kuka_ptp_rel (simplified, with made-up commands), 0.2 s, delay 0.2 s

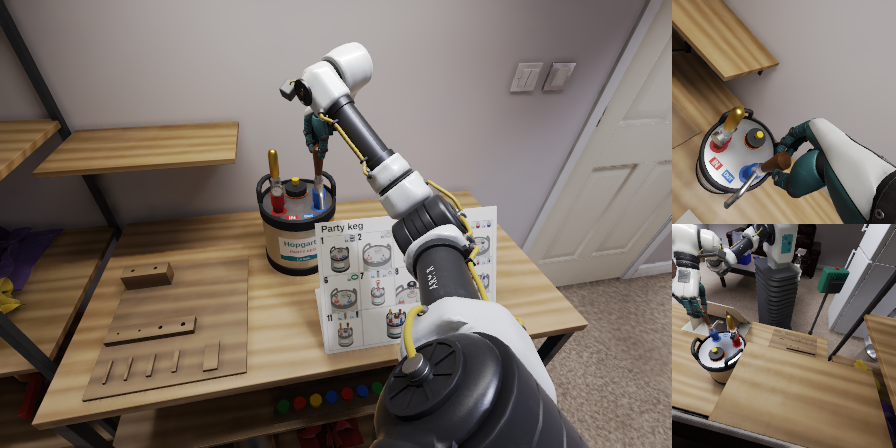R joints 40 62 84 43 -92 20, 466 -635 355, -1 -1 -100, 86 -52 0, 22, tips 15 30 124, 23 67 125, 6 67 125, -10 40 60, -21 40 54. Torso joints 366. Base. Head -56 38. Camera 51 -79 699, 42 -65 -63, -83 -56 2

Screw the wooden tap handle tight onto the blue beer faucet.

PTP_REL {A1 6.94, A2 -8.14, A3 -8.53, A4 -19.73, A5 -4.84, A6 11.26}
GRIP(6.3)
SET_middle({middle_x 0.1, middle_y -0.9, middle_z -0.9})
SET_ring({ring_x 0.1, ring_y 0.6, ring_z -1.4})
SET_little({little_x -0.4, little_y 1.2, little_z -0.7})
